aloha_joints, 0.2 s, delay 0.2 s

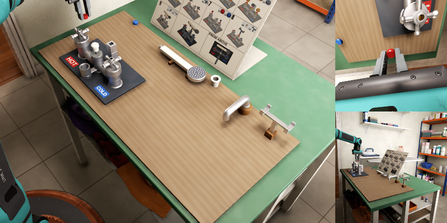R joints -40 6 94 0 79 -57, 569 425 124, 0 0 -100, -99 -13 0, 20. Camera 198 -506 790, 39 49 -78, 79 -61 1
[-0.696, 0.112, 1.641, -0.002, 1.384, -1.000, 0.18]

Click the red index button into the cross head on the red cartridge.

[-0.674, -0.017, 1.726, -0.002, 1.428, -0.810, 0.09]
